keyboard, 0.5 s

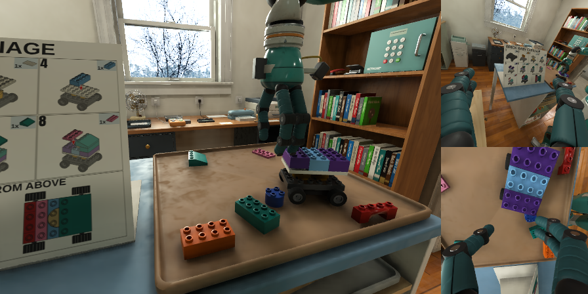R 96 91 349, -1 100 1, 22 1 -98, 69, tips 0 -44 145, 12 42 147, -12 42 147. L -543 -117 -197, 14 19 97, 97 -22 -10, 126, tips 0 75 145, 12 -74 147, -12 -74 147. Base. Head -45 17. Camera 1081, 0 29 96, 100 0 0

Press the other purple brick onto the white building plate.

R> w1 i1 q57
